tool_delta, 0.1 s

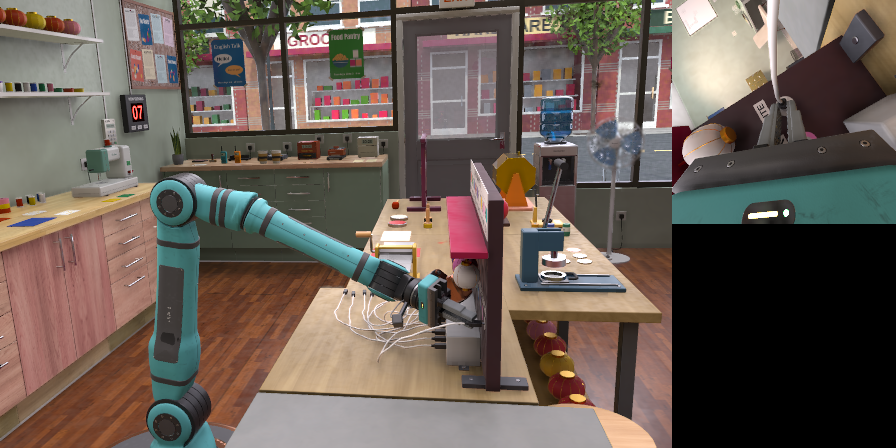R 265 477 1156, 71 20 -67, 5 94 34, 10. Camera 611, -1 22 98, 100 4 0

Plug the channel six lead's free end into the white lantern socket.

R493500511500499500490
